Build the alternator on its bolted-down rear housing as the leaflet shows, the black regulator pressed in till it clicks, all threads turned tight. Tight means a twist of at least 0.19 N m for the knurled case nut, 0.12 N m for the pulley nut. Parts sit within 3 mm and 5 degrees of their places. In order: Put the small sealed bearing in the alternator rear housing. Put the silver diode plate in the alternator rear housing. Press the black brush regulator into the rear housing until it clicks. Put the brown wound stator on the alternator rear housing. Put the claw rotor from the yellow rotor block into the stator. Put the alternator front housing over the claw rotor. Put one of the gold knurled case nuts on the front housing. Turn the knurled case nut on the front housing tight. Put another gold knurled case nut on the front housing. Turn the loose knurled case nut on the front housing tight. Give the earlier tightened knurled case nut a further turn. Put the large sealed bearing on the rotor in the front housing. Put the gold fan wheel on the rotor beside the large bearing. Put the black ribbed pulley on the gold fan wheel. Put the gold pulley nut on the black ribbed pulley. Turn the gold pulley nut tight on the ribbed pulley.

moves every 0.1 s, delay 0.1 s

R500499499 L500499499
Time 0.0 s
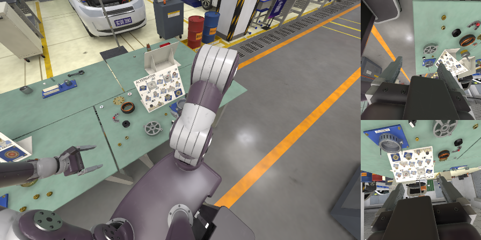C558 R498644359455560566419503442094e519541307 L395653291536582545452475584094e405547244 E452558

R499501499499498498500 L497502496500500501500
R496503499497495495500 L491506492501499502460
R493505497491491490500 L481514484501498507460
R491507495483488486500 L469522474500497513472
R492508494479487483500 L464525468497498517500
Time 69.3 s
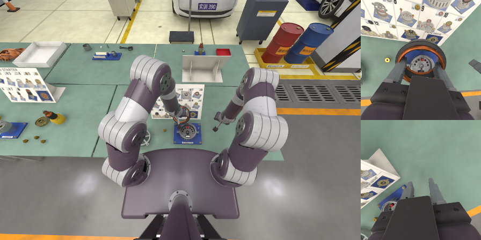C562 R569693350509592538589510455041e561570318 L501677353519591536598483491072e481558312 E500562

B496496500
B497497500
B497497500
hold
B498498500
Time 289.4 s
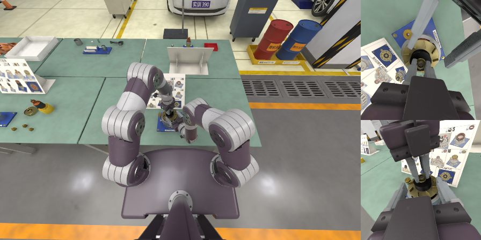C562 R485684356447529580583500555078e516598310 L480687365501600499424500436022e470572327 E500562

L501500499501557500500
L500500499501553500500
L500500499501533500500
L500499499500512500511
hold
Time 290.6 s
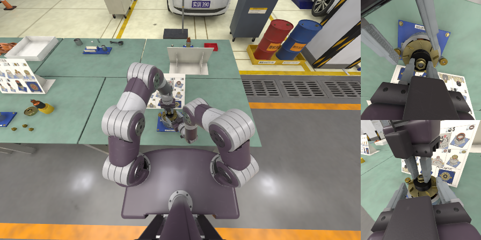C562 R485684356447529580583500555078e516598310 L480687365501600500402500478033e470572327 E500562

L500499498500443500500
L500499498500443501500
L501499499500442501500
L501499499500443500500
L500499499500443500500
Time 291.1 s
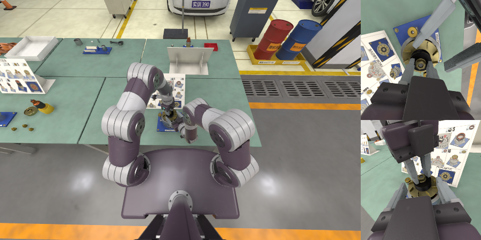C562 R485684356447529580583500555078e516598310 L480687365500600500474500403033e470572326 E500562

L500499499500443500500
L500499499500443500500
L500499499500443500500
L500499499499442500500
L501499499499442500500
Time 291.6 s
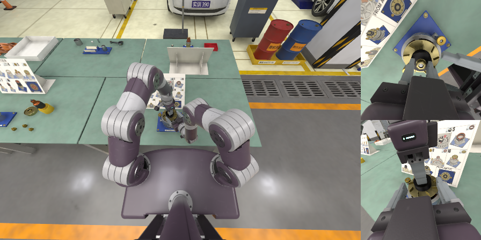C562 R485684356447529580583500555078e516598310 L480687365500600500574500432033e470572326 E500562

L501500499500443500500
L500500499500443500500
L500499498500443500500
L500499499500443500500
L500499499500443500500
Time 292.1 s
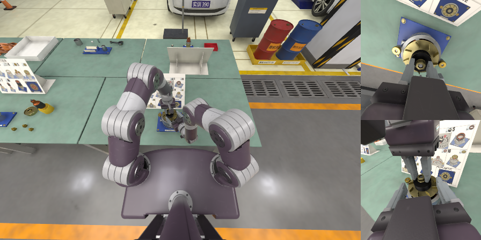C562 R485684356447529580583500555078e516598309 L480687365500600500597500524033e470572326 E500562

L500499499500443500500
L501499499500442500500
L501499499500443500500
L500499499500443500500
L500499499500443500500
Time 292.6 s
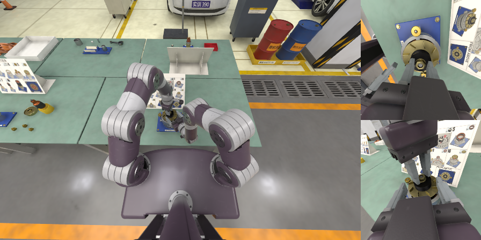C562 R485684356447529580583500555078e516598309 L480687365501600500513500599033e470572326 E500562

L500499499500447500500
L500499499500467500500
L500499499500488500467
hold
hold
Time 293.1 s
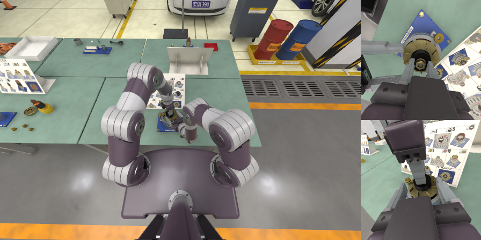C562 R485684356447529580583500555078e516598310 L480687365501600500452501588022e470572326 E500562

hold
L501499499500504501500
L501499499501524501500
L500499499501545500500
L500499499500555500500
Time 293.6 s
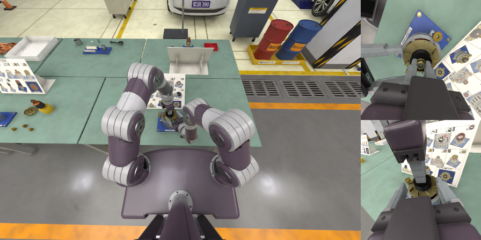C562 R485684356447529580583500555078e516598309 L480687365500600500476500597022e470572326 E500562

L500499500500556500500
L500499499500556500500
L500499499500556500500
L500499499500556500500
L500499499500556500500
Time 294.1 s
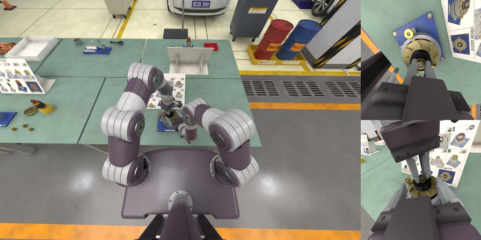C562 R485684356447529580583500555078e516598309 L480687365500600500573500568022e470572326 E500562

L500499499500556500500
R500500500 L500499499500557500500
R498501504 L500499499500557500500
R496503508 L500499499500557500500
R494505510 L500499499500556500500
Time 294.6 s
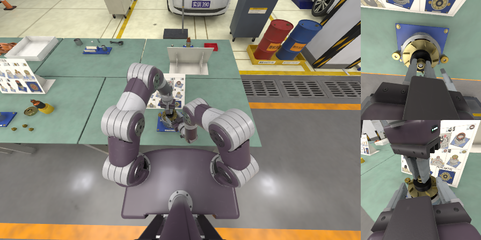C562 R485685357447529580583500555078e516599310 L480687365501600500595499468022e470572326 E500562

R492505512 L500499499500556500500
R492504512 L500499499501557500500
R493503511 L500499499501557500500
R494502508 L500499499500556500500
R496502506500500500460 L500499499500552500500
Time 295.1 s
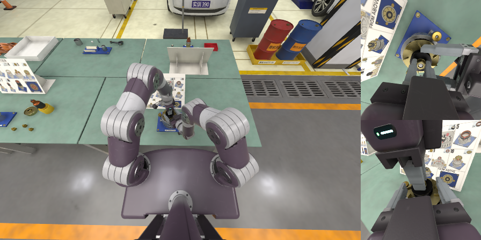C562 R480688364447529580583500555078e514602312 L480687365501600500517500401022e470572326 E500562

R498500503500500500460 L500499499501532500500
R499499500500500500460 L500499499500511501500
R500499500500500500490
R500499500500500500490 L500499499500501500500
R500499499500500500490
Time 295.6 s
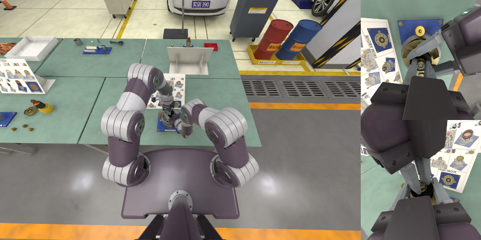C562 R480688365448529580584500555059e514603312 L480687365500600500478500403022e470573326 E500562

hold
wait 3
L500499499500524500500
L500499499500545500500
L500499499500533500500
L500499499501514500500
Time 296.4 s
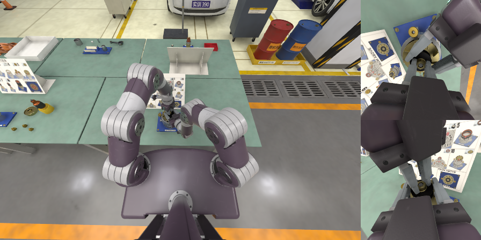C562 R480688365449529581585500553059e514603312 L480687365500600500443500418025e470573326 E500562

hold
L501499499500502500500
hold
hold
R499499499501498500517 L501499498500501500510
L501499498500501500508
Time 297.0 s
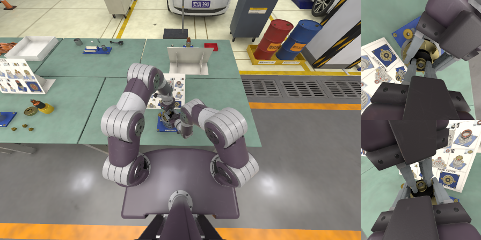C562 R480688365448529581584500554071e514603312 L480687365500600500439500421030e470572326 E500562

R500499499500499500500 L500499499
hold
R501499498 L500498499
R504497494 L500492499
R507495488 L500485499
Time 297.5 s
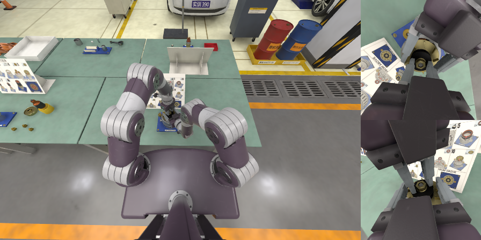C562 R480688364448529580584500555076e514602312 L480686365500600500438500421033e470572325 E500562

R511493482 L499476499501499500500
R515492478 L497471498501496500500
R520492485498502498500 L488474497505488498500
R525493495494505496500 L477481495509478497500
R536494505489509494500 L467484493512468495500
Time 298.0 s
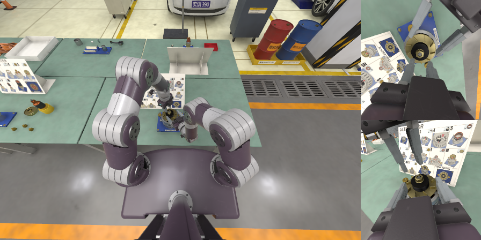C562 R488684357450533580585500553076e516598310 L476675365502600506450506414033e467563321 E500562

R546494511485512492500 L462486491514462493500
R551493511483514492500 L462487489515462492500
R549493508483514493500 L466488489514466493500
R538495505487510495500 L475491491510475495500
R524496502492507496500 L484495493506484496500
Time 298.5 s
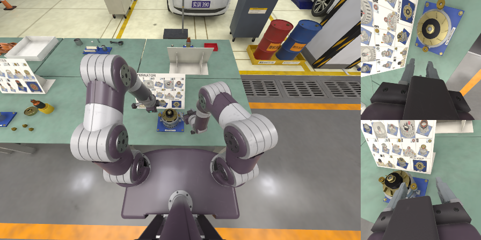C562 R513681362474561575594501533076e531577313 L456667360501594535517534408033e455552306 E500562

R512498501496504498500 L491499496503493498500
L496500498
L498500499500500500500
hold
hold
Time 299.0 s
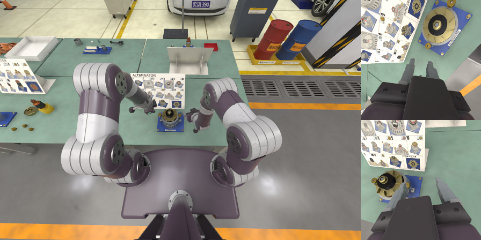C562 R516681362477564573596500530076e532575312 L454667359501593537524536410033e454553302 E500562

hold
hold
hold
hold
hold
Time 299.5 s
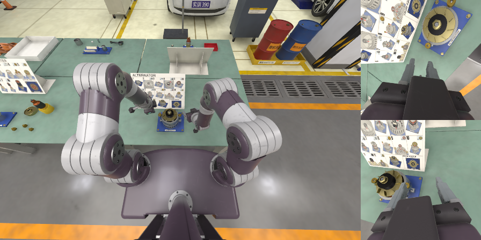C562 R516681362477564573596500530076e532575312 L454667359501593537524536410033e454553302 E500562

hold
hold
hold
hold
hold
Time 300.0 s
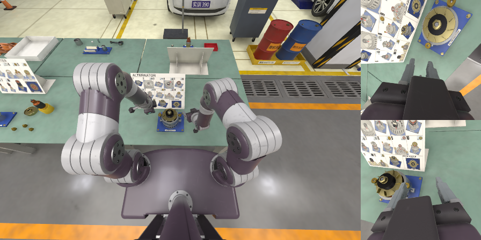C562 R516681362477564573596500530076e532575312 L454667359501593537524536410033e454553302 E500562

done
